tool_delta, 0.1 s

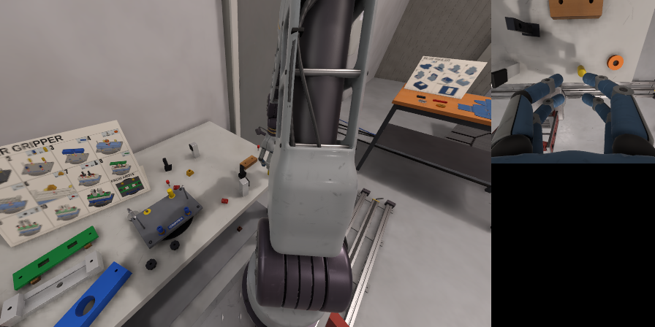R 107 475 541, -1 100 0, 68 0 74, 29, tips 18 -22 146, 18 23 147, -18 22 147, -18 -23 146. Base. Camera 564, 0 66 75, 100 0 0

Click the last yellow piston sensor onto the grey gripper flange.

R491517522499499500501t500500500i500500500m500500500r500500500 B500500500
